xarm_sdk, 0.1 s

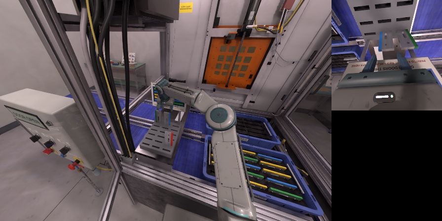R 653 349 1152, 37 -2 -93, 6 100 0, 59. Base. Head 16 35. Camera 8 175 1614, 78 23 -58, 28 -96 0
arm.set_servo_cartesian([652.7, 348.9, 1152.3, -179.8, 21.7, 176.8])
arm.set_gripper_position(456)
base.move(0.0, 0.0, 0.0)
head.move(16.1, 35.5)

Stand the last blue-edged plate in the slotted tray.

arm.set_servo_cartesian([653.1, 348.1, 1140.2, -179.8, 21.7, 176.9])
base.move(0.1, 0.0, 0.0)
head.move(16.0, 35.5)
